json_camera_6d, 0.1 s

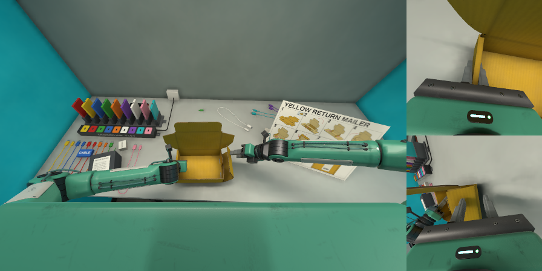R 160 93 718, -62 17 77, 76 36 54, 40. L -132 141 768, 0 0 100, 100 -1 0, 9. Base. Head 0 55. Camera 734, 0 -57 -82
{"right": {"position": [0.160, 0.093, 0.718], "rotation": [0.184, -0.917, 0.354, 0.763, 0.360, 0.537], "gripper": 0.040}, "left": {"position": [-0.132, 0.141, 0.768], "rotation": [-0.006, -1.000, -0.001, 1.000, -0.006, 0.004], "gripper": 0.009}, "base": [0.000, 0.000, 0.000], "head": [0.001, 0.962]}

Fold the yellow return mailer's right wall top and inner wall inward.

{"right": {"position": [0.126, 0.092, 0.717], "rotation": [0.210, -0.910, 0.358, 0.709, 0.394, 0.584], "gripper": 0.040}, "left": {"position": [-0.131, 0.142, 0.772], "rotation": [-0.012, -0.999, -0.033, 1.000, -0.012, 0.005], "gripper": 0.008}, "base": [0.000, 0.000, 0.000], "head": [0.001, 0.961]}
